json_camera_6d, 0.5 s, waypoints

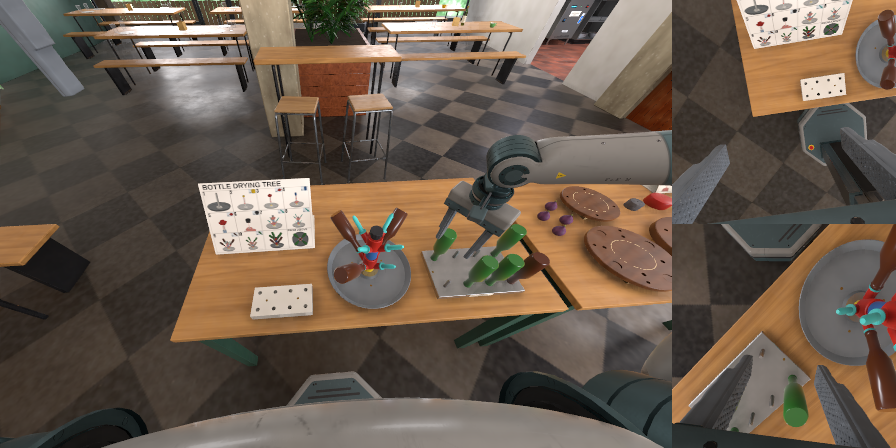R 314 51 594, 3 61 79, -66 -58 48, 72. L -385 -162 258, 0 64 77, 100 -6 4, 128. Base. Camera 818, 0 -64 -77
{"right": {"position": [0.314, 0.051, 0.594], "rotation": [-0.754, 0.533, -0.383, -0.656, -0.583, 0.479], "gripper": 0.072}, "left": {"position": [-0.385, -0.162, 0.258], "rotation": [-0.072, -0.766, 0.639, 0.997, -0.057, 0.044], "gripper": 0.128}, "base": [0.000, 0.000, 0.000]}

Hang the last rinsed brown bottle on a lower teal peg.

{"right": {"position": [0.457, 0.057, 0.623], "rotation": [-0.882, 0.275, -0.382, -0.452, -0.720, 0.526], "gripper": 0.072}, "left": {"position": [-0.384, -0.162, 0.258], "rotation": [-0.072, -0.766, 0.639, 0.997, -0.056, 0.045], "gripper": 0.128}, "base": [0.000, 0.000, 0.000]}
